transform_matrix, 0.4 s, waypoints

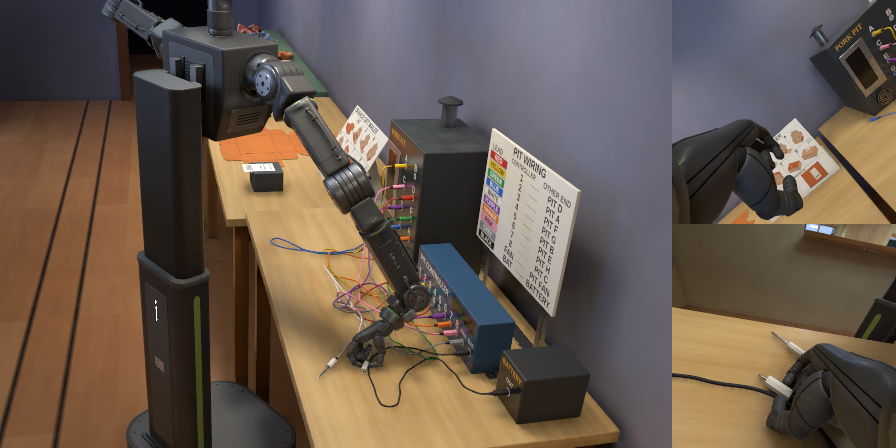R 22 -599 -2, -36 -35 -86, -69 72 0, 6, tips 15 26 90, 15 52 91, 6 37 62, -8 34 56, -18 33 50. L 401 298 353, 29 -17 -94, -82 47 -34, 13, tips 14 -22 90, 14 -58 92, 5 -37 62, -8 -34 55, -18 -33 50. Base. Camera -1005 -1518 994, 64 65 -42, 73 -68 5
right matrix: -0.625 -0.691 -0.363 0.022 -0.597 0.723 -0.347 -0.599 0.502 -0.001 -0.865 -0.002; gripper: 0.006; thumb: 0.015 0.026 0.090; index: 0.015 0.052 0.091; middle: 0.006 0.037 0.062; ring: -0.008 0.034 0.056; little: -0.018 0.033 0.050
left matrix: -0.501 -0.815 0.290 0.401 -0.865 0.472 -0.170 0.298 0.001 -0.336 -0.942 0.353; gripper: 0.013; thumb: 0.014 -0.022 0.090; index: 0.014 -0.058 0.092; middle: 0.005 -0.037 0.062; ring: -0.008 -0.034 0.055; little: -0.018 -0.033 0.050
base: 0.000 0.000 0.000

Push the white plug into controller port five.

right matrix: -0.625 -0.691 -0.363 0.022 -0.597 0.723 -0.347 -0.599 0.502 0.000 -0.865 -0.002; gripper: 0.003; thumb: 0.015 0.027 0.090; index: 0.015 0.050 0.091; middle: 0.006 0.037 0.061; little: -0.017 0.033 0.050
left matrix: -0.501 -0.815 0.290 0.400 -0.865 0.472 -0.169 0.298 0.001 -0.336 -0.942 0.353; thumb: 0.014 -0.021 0.090; middle: 0.005 -0.036 0.062
base: 0.000 0.000 0.001
